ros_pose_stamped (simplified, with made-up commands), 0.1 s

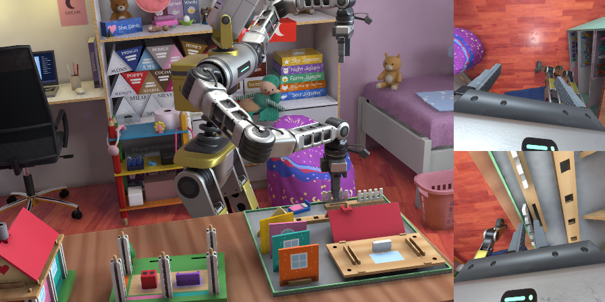R 445 -140 847, 0 0 -100, 37 -93 0, 19. L 363 420 1151, 0 0 -100, 0 -100 0, 110. Base. Camera 751 -1679 1608, -37 86 -36, 93 37 -6
right_pose: {position: {x: 0.4449, y: -0.1396, z: 0.8474}, orientation: {x: -0.982, y: -0.189, z: 0.000, w: 0.001}}
right_gripper: {position: 0.0186}
left_pose: {position: {x: 0.3628, y: 0.4202, z: 1.1512}, orientation: {x: 1.000, y: 0.000, z: 0.000, w: 0.000}}
left_gripper: {position: 0.1100}
base: {forward: 0.0000, left: 0.0000, turn_left: 0.000}

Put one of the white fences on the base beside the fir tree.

right_pose: {position: {x: 0.4447, y: -0.1397, z: 0.8474}, orientation: {x: -0.982, y: -0.189, z: -0.003, w: -0.001}}
base: {forward: 0.0000, left: -0.0001, turn_left: 0.000}
